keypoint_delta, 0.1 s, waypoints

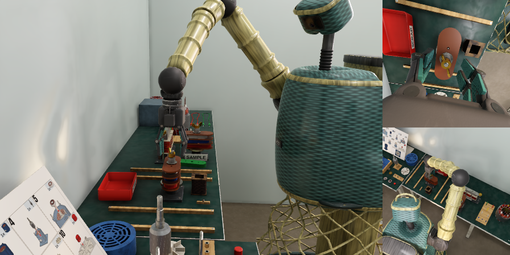R -59 367 1039, 0 100 -1, 99 0 -14, 64. Base. Camera 534, 0 27 96, 100 -2 0

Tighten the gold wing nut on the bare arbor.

R500500500499500499500500501 B500500500
